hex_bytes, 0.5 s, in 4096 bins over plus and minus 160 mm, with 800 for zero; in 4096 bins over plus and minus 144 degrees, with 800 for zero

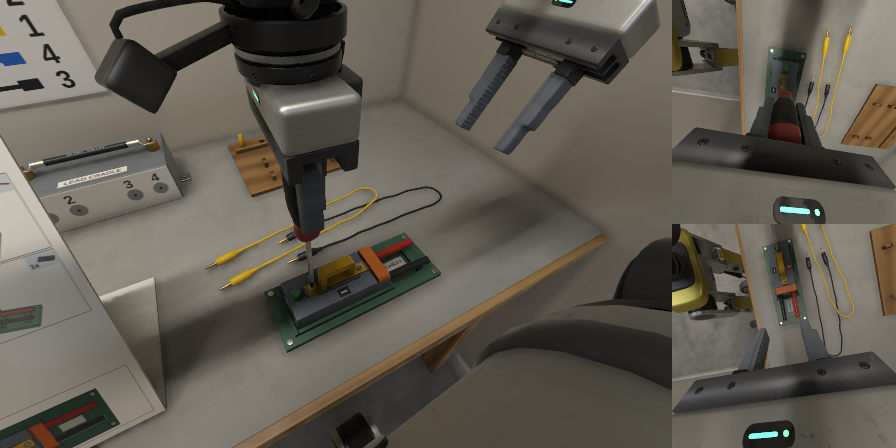R 160 152 279, -42 88 -21, -45 0 89, 44. L -29 185 194, 0 100 0, -40 0 92, 29. Base. Head -30 47. Camera 374, 0 73 68, 100 0 0

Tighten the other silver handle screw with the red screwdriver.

8008008008008008009898017EE8027FF7FFB7CFFF800800800800800
